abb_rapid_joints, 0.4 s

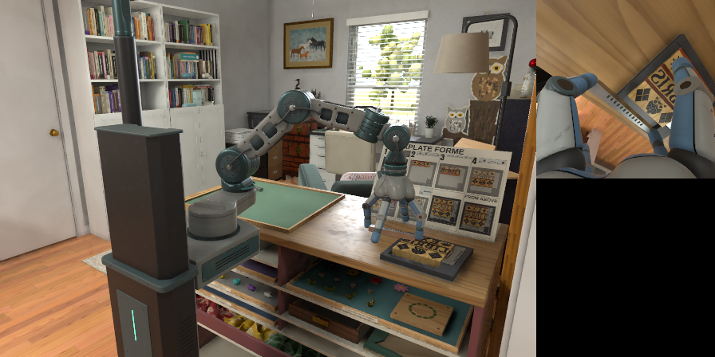R joints -13 87 39 73 2 66 18, 347 -425 87, -1 -3 -100, -8 -100 3, 128, tips 0 -73 157, 103 0 153, 0 74 158, -112 0 148. Torso joints 592. Base. Camera -655 -725 500, 78 57 -26, 59 -81 -1
MoveAbsJ [-13.2,87.3,39.2,73.2,2.1,66.0,18.3], vmax, fine, tool0;
g_MoveTo 127.5;
Set_thumb [0.0,-72.5,157.4];
Set_index [102.9,0.0,153.0];
Set_middle [0.0,74.0,157.7];
Set_ring [-112.1,0.0,148.1];
Set_torso [592.3];
Set_base [0.0,0.0,0.0];

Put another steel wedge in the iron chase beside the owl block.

MoveAbsJ [-1.0,77.9,47.8,63.5,1.6,66.3,15.9], vmax, fine, tool0;
g_MoveTo 113.1;
Set_thumb [0.0,-66.7,158.5];
Set_index [103.0,0.0,153.0];
Set_middle [0.0,65.3,158.6];
Set_ring [-112.6,0.0,147.9];
